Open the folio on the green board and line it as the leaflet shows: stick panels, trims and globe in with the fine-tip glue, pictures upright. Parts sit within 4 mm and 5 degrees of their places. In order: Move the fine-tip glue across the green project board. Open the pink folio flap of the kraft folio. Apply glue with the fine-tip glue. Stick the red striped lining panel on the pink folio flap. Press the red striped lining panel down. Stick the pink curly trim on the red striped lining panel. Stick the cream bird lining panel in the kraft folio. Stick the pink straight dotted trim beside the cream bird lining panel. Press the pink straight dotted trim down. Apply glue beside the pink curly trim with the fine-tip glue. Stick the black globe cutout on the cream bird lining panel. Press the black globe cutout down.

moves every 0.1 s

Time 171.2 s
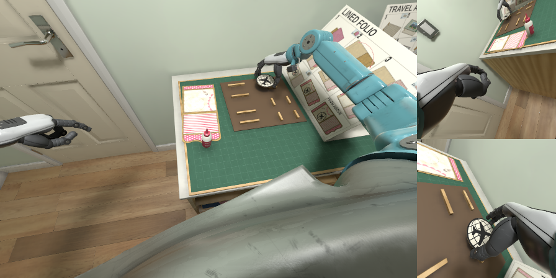C560 R559614395500600500437500577081t515501624i521602625m504593625e598567310 L403591301502600504458504410000t532422594i529390621m505460564e370545209

R451498485
R451498485499501502500
R451498486499501502500
R451499486
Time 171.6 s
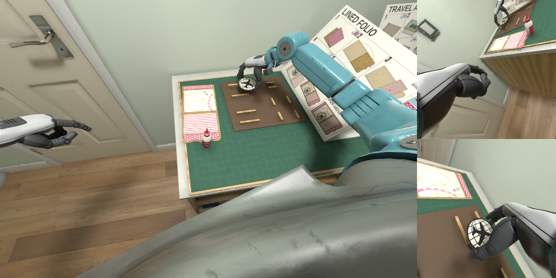C560 R538613389498600498439500579081t515501624i521602625m504593625e593571311 L403591301502600504458504410000t532422594i529390621m505460564e370545209

R451500486500501501500
R451502486500501501500
R451502486499501501500
R451503486499502501500
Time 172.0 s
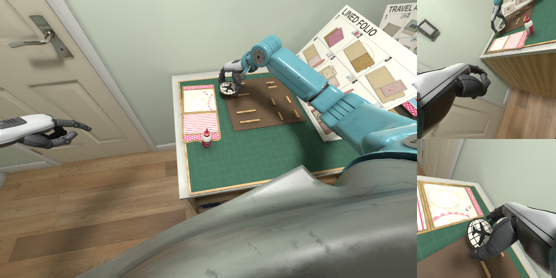C560 R517614382497600498440500580081t515501624i521602625m504593625e583576314 L403591301502600504458504410000t532422594i529390621m505460564e370545209

R451504486
R452505486500501501500
R453507486499501502500
R455508487499502502500
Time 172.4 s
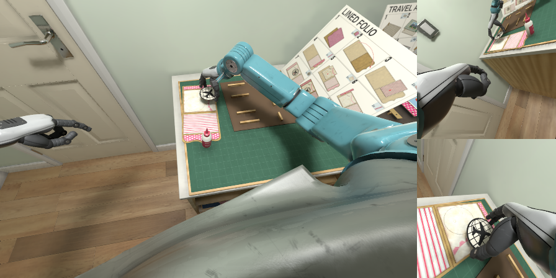C560 R496616376495600497442500581081t515501624i521602625m504593625e570581315 L403591301502600504458504410000t532422594i529390621m505460564e370545209

R462508489
R471508491
R484505495
R494501499
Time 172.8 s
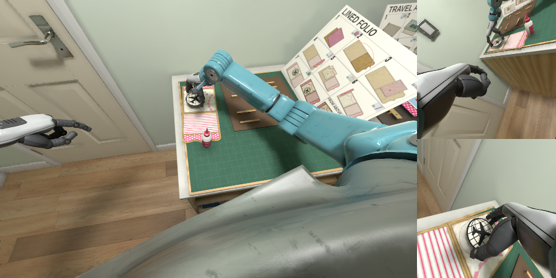C560 R484619373494600496443500582081t515501624i521602625m504593625e560584315 L403591301502600504458504410000t532422594i529390621m505460564e370545209

hold
hold
R500503499
R500506498
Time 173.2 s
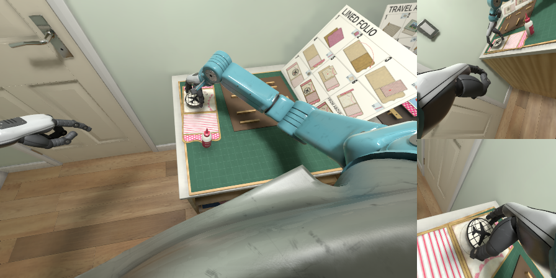C560 R484620372494600496443500582081t515501624i521602625m504593625e560584315 L403591301502600504458504410000t532422594i529390621m505460564e370545209

R500508497e503500499
R500507498
R501506499
R500505499m500499500
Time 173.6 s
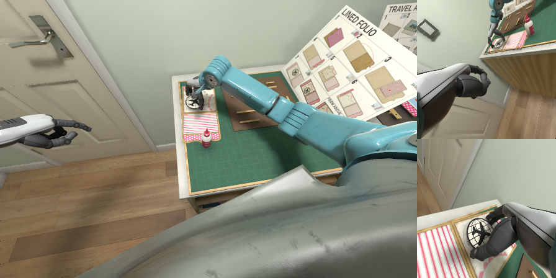C560 R484623372494600496443500582081t515501624i521602625m504593625e561584314 L403591301502600504458504410000t532422594i529390621m505460564e370545209

Rt500501500
R500501500t500499500m500501500
Rt500498500i500502500m500502500
Rt500497500i500503499m500502500
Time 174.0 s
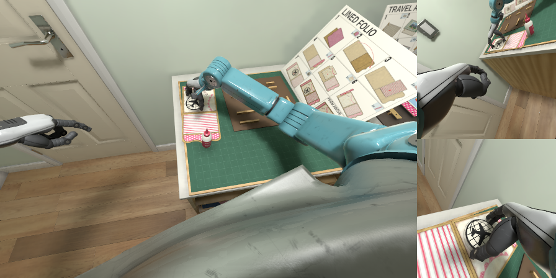C560 R484623372494600496443500582084t515500624i521604625m504594625e561584314 L403591301502600504458504410000t532422594i529390621m505460564e370545209

Rt500497500i500503499m500503500
Rt500493500i500503499m500506500
Rt500495500i500501500
R500499500i500498501m500504500
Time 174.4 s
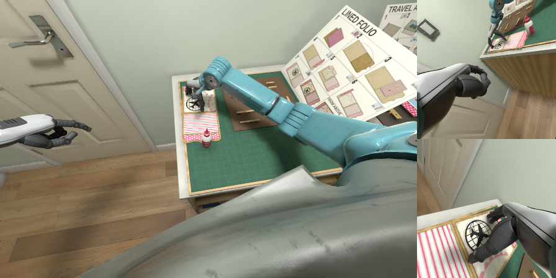C560 R484623372494600496443500582095t515493624i521606624m504600625e561584314 L403591301502600504458504410000t532422594i529390621m505460564e370545209

R501495499i500496502
R503491495500499499500i500495501
R511493484500495497500
R518498473501492494500
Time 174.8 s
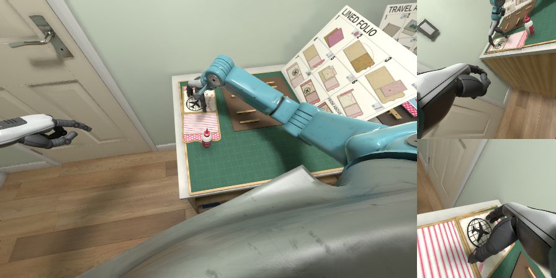C560 R487621367497600497439501579092t515493624i521601625m504601625e564584314 L403591301502600504458504410000t532422594i529390621m505460564e370545209

R518504476501494494500
R511506485500496496500
R505506493
R501504498
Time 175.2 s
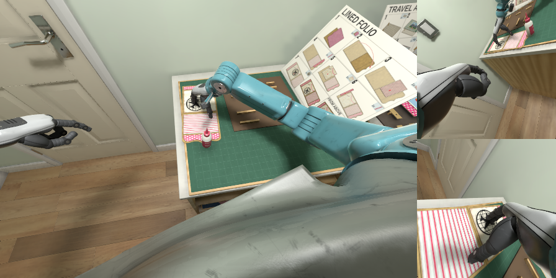C560 R491623361502600497435504576092t515493624i521601625m504601625e570585311 L403591301502600504458504410000t532422594i529390621m505460564e370545209

R500503500
hold
R500502500
hold
hold
hold
R500501500
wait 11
Rm500501500
hold
hold
hold
hold
hold
hold
hold
hold
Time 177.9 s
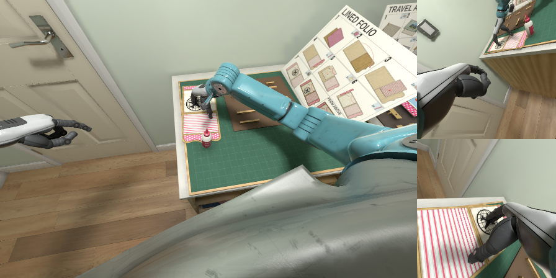C560 R491623361502600497435503576092t515493624i521601625m504601625e570585311 L403591301502600504458504410000t532422594i529390621m505460564e370545209

R500495500
R500488500
R500476501
R500467500
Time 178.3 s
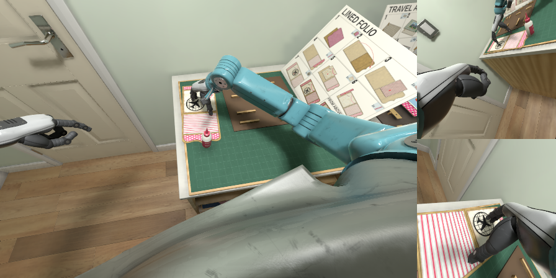C560 R491616361502600497435504576093t515493624i521601625m504602625e570584313 L403591301502600504458504410000t532422594i529390621m505460564e370545209

R500461500m500499500
R500461500
R500462500
R500464500
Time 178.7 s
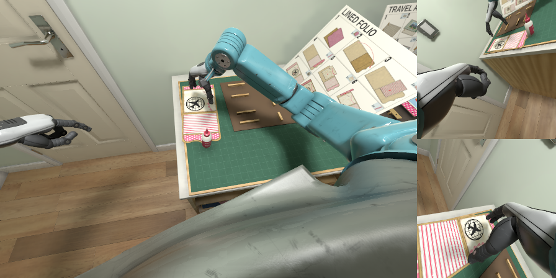C560 R491600361502600497435504576092t515493624i521601625m504601625e569579317 L403591301502600504458504410000t532422594i529390621m505460564e370545209

R500477500
hold
R500500500
hold
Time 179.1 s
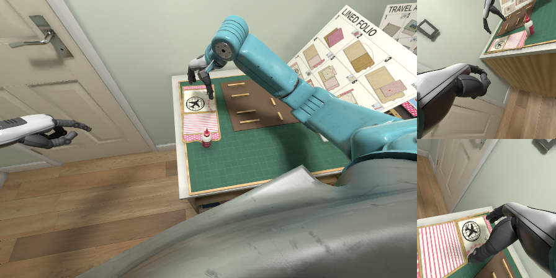C560 R491596361502600497435504576092t515493624i521601625m504601625e568576319 L403591301502600504458504410000t532422594i529390621m505460564e370545209

hold
hold
hold
hold
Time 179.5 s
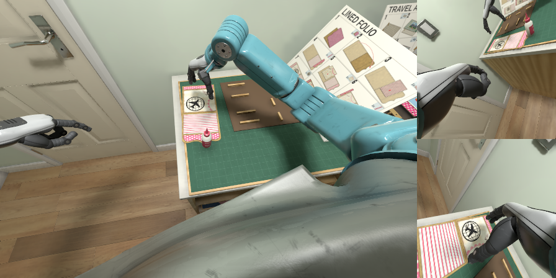C560 R491596361502600497435504576092t515493624i521601625m504601625e568576319 L403591301502600504458504410000t532422594i529390621m505460564e370545209

hold
hold
hold
hold
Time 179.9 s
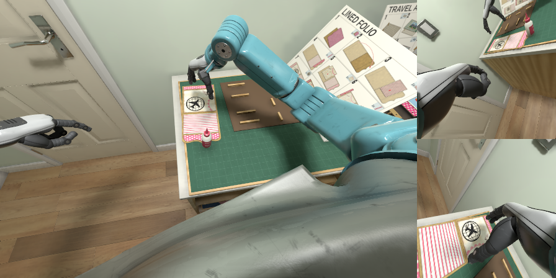C560 R491596361502600497435504576092t515493624i521601625m504601625e568576319 L403591301502600504458504410000t532422594i529390621m505460564e370545209

done
